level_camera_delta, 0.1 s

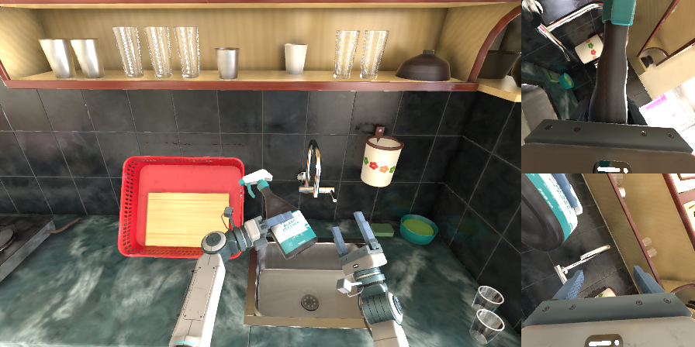R 230 467 557, -22 -51 83, 35 -84 -41, 92. L 73 487 601, 92 -17 36, 6 -84 -55, 55. Head 2 29. Camera 960, 0 49 87, 100 0 0

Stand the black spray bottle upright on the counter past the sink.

R477546478506494478500 L500498499500500500493
